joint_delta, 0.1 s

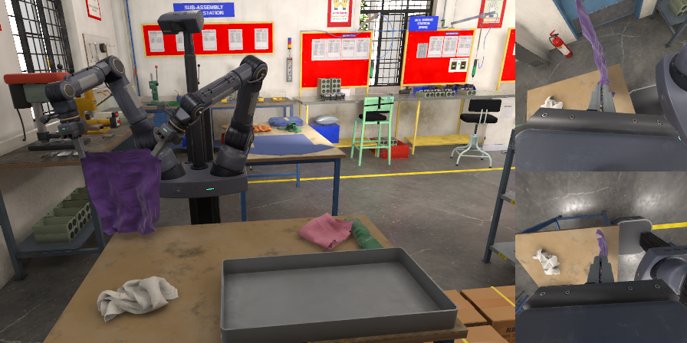R joints 10 4 -8 92 -11 81 73, 376 -370 361, -1 14 -99, -100 0 1, 2. L joints -16 25 24 103 11 41 -82, 376 -113 354, 0 -66 -75, -93 28 -24, 2. Torso joints 579. Base. Camera 1581 164 665, -95 7 -32, 9 100 -3

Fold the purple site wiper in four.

R503549498480503487503498 L507537481477518503539498 B500500500
